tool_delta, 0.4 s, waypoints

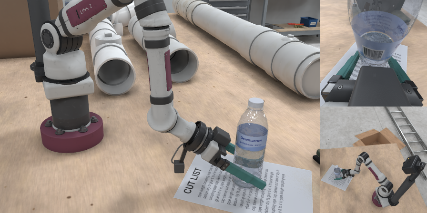R 215 445 634, 85 53 -3, -4 0 -100, 80. Camera 1278, 0 41 91, 100 0 0

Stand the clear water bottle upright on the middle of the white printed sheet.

R495500486500500500500
